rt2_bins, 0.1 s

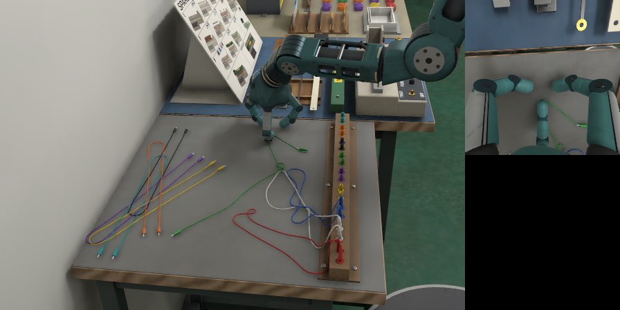R 478 -168 2, -1 -17 -99, -83 55 -9, 35, tips 0 -26 136, 23 13 137, -22 13 136. Base. Camera 349 978 677, 16 -83 -54, -99 -16 -6

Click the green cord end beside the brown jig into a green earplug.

0 129 130 130 128 128 128 193 128 128 128 128 128 128 128 128 128 128 128 128
